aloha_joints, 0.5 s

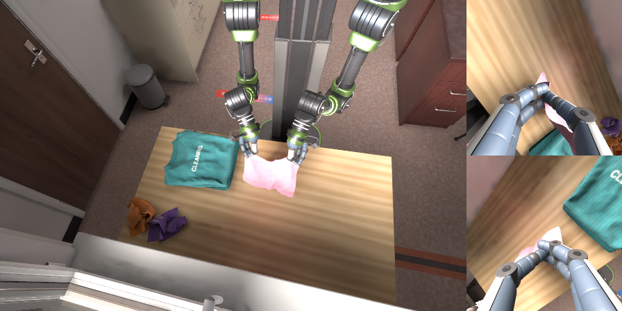R joints -5 0 141 26 -90 142, 488 -142 1062, 35 1 -94, -61 -76 -23, 0, tips 0 0 143, 12 -2 145, -12 4 147. L joints -30 4 136 -8 -85 167, 486 46 1061, 34 10 -93, 79 -56 23, 0, tips 0 5 145, 12 -3 147, -12 -1 147. Torso joints 647. Base. Camera 950 5 2022, -41 -19 -89, -21 97 -11
[-0.528, 0.062, 2.379, -0.142, -1.478, 2.915, 0.00, 0.000, 0.005, 0.145, 0.012, -0.003, 0.147, -0.012, -0.001, 0.147, -0.084, 0.000, 2.460, 0.450, -1.570, 2.482, 0.00, 0.000, 0.000, 0.143, 0.012, -0.002, 0.145, -0.012, 0.004, 0.147, 0.647, 0.000, 0.000, 0.000]

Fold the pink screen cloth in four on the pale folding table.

[-0.528, 0.062, 2.378, -0.142, -1.477, 2.915, 0.00, 0.000, -0.025, 0.124, 0.012, 0.024, 0.132, -0.012, 0.024, 0.132, -0.084, 0.000, 2.459, 0.450, -1.569, 2.482, 0.00, 0.000, 0.025, 0.126, 0.012, -0.021, 0.132, -0.012, -0.020, 0.132, 0.648, -0.002, 0.000, 0.000]
